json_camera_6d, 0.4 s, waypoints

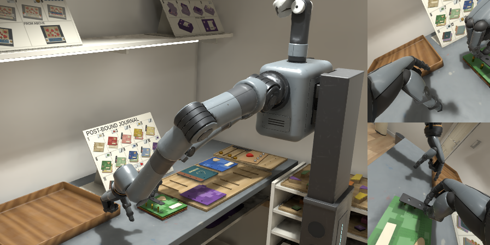R -129 274 1712, -6 97 24, -82 9 -57, 0, tips 17 36 122, 24 56 122, 6 45 63, -14 42 56. L -226 320 1585, 14 88 45, 79 17 -59, 64, tips 17 8 123, 29 -101 125, 6 -44 75, -13 -40 66. Base. Camera 806, 3 -96 -27
{"right": {"position": [-0.129, 0.274, 1.712], "rotation": [0.570, 0.237, -0.787, -0.819, 0.090, -0.566], "gripper": 0.000, "thumb": [0.017, 0.036, 0.122], "index": [0.024, 0.056, 0.122], "middle": [0.006, 0.045, 0.063], "ring": [-0.014, 0.042, 0.056]}, "left": {"position": [-0.226, 0.320, 1.585], "rotation": [0.595, -0.436, 0.675, 0.792, 0.174, -0.586], "gripper": 0.064, "thumb": [0.017, 0.008, 0.123], "index": [0.029, -0.101, 0.125], "middle": [0.006, -0.044, 0.075], "ring": [-0.013, -0.040, 0.066]}, "base": [0.000, 0.000, 0.000]}

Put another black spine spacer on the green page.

{"right": {"position": [-0.135, 0.280, 1.709], "rotation": [0.570, 0.238, -0.787, -0.819, 0.083, -0.568], "gripper": 0.000, "thumb": [0.018, 0.041, 0.120], "index": [0.024, 0.052, 0.121], "middle": [0.006, 0.044, 0.064], "ring": [-0.013, 0.042, 0.056]}, "left": {"position": [-0.225, 0.319, 1.585], "rotation": [0.607, -0.434, 0.665, 0.782, 0.178, -0.597], "gripper": 0.064, "thumb": [0.017, 0.009, 0.123], "index": [0.028, -0.101, 0.125], "middle": [0.006, -0.044, 0.075], "ring": [-0.013, -0.040, 0.066]}, "base": [0.000, 0.000, 0.001]}
